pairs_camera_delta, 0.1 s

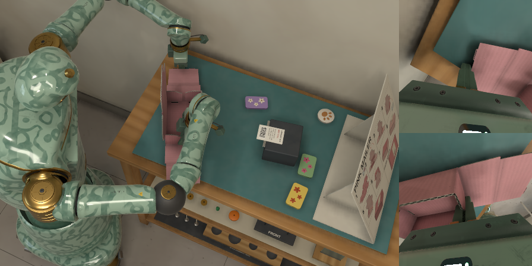R -59 25 1477, -35 46 81, 2 87 -49, 2. L -66 -243 1659, 0 49 87, 2 87 -49, 0. Base. Camera 1358, 1 -49 -87

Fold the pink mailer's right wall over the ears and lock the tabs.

R: position x=+0 y=+0 z=+0 rotation rx=+0.1 ry=+0.0 rz=+0.0 grip=-2 | L: position x=+0 y=+4 z=-2 grip=+1 | base forward=+0 left=+0 turn_left=+0.0
